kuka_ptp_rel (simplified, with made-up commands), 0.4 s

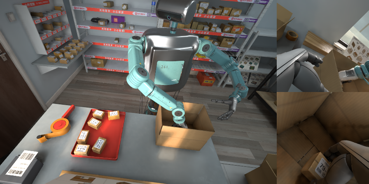R joints 85 9 -118 76 83 -40 -7, 466 -15 69, 6 -33 -94, 23 92 -31, 51, tips 15 14 124, 21 80 125, 4 80 125. L joints 7 66 -22 104 129 -39 17, 413 238 228, -14 -96 -26, -96 6 27, 96, tips 15 12 123, 21 -106 124, 4 -106 126. Torso joints 458. Base. Camera 864 -359 797, -74 15 -66, 14 99 6

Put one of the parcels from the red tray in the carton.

R: PTP_REL {A1 -3.31, A2 -1.32, A3 -0.21, A4 -3.91, A5 -0.74, A6 1.44, A7 -1.57}
R: GRIP(49.3)
R: SET_thumb({thumb_x -0.8, thumb_y -16.2, thumb_z 2.1})
R: SET_index({index_x 0.1, index_y 12.0, index_z 1.1})
R: SET_middle({middle_x 0.0, middle_y 7.2, middle_z 1.2})
L: PTP_REL {A1 0.06, A2 -0.03, A3 -0.02, A4 -0.07, A5 0.00, A6 -0.06, A7 0.00}
